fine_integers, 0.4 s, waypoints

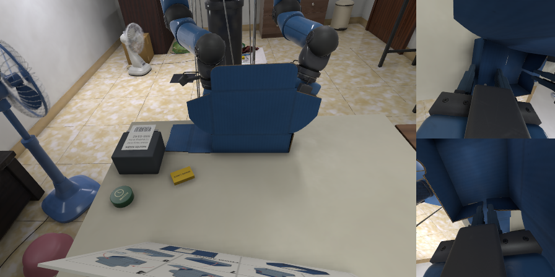R 506 -42 873, 1 0 -100, 100 -7 1, 12. L 518 165 881, 23 -36 -90, -4 -93 36, 46. Base. Camera 1109 -7 1323, -75 -8 -65, -4 100 -8
50565,-4247,87340,22977,21318,118,1202,51826,16464,88084,27501,64,3296,4640,0,0,0

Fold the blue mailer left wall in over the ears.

50363,-4465,86066,23066,21310,-58,1594,52338,15884,86410,29283,-136,6263,4213,-4,11,7
